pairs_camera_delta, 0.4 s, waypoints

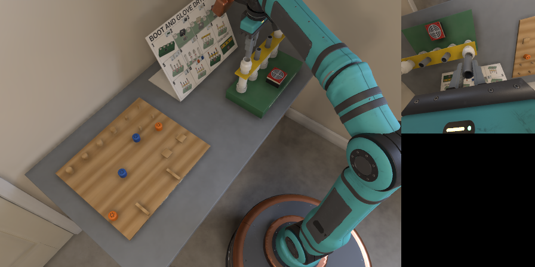R 172 -306 984, -1 50 86, -61 68 -40, 20. Base. Camera 989, 0 -50 -87

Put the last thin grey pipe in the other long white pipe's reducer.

position x=+0 y=+14 z=+23 grip=-10 | base forward=+0 left=+0 turn_left=+0.0
